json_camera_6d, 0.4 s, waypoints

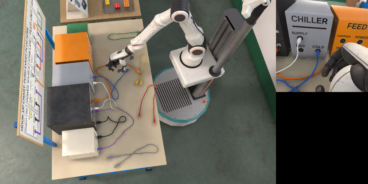R -167 -154 1771, -11 75 65, -98 -20 6, 12, tips 25 43 155, 25 91 156, 8 61 105, -14 57 94, -30 56 85. Base. Camera 1683, 3 -38 -93
{"arm": {"position": [-0.167, -0.154, 1.771], "rotation": [-0.171, 0.628, -0.760, -0.979, -0.197, 0.057], "gripper": 0.012, "thumb": [0.025, 0.043, 0.155], "index": [0.025, 0.091, 0.156], "middle": [0.008, 0.061, 0.105], "ring": [-0.014, 0.057, 0.094], "little": [-0.030, 0.056, 0.085]}, "base": [0.000, 0.000, 0.000]}

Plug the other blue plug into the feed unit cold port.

{"arm": {"position": [-0.137, -0.159, 1.775], "rotation": [0.262, 0.603, -0.754, -0.958, 0.259, -0.126], "gripper": 0.012, "thumb": [0.025, 0.043, 0.155], "index": [0.024, 0.091, 0.156], "middle": [0.008, 0.062, 0.105], "ring": [-0.014, 0.057, 0.094], "little": [-0.030, 0.056, 0.084]}, "base": [0.000, 0.000, 0.000]}
